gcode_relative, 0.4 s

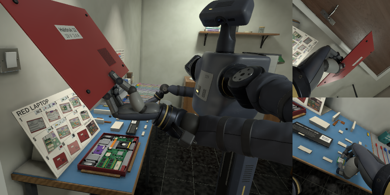R 297 -457 31, 6 23 -97, 97 -25 0, 7, tips 17 30 107, 18 61 108, 7 44 64, -10 41 57, -22 41 52. L 482 321 444, 49 -14 86, -87 3 50, 0, tips 15 -41 124, 21 -53 125, 4 -50 125, -12 -48 118, -28 -53 108. Base. Camera 445 724 522, -11 -95 -29, -99 10 4

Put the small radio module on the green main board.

T1 G91 G1 X44.2 Y80.8 Z13.3 A0.0 B0.0 C0.0 S0.0
T1 M100 (middle) 0.0 1.0 -0.6
T1 M100 (ring) 0.1 0.9 -1.0
T1 M100 (little) -0.4 1.1 -1.2
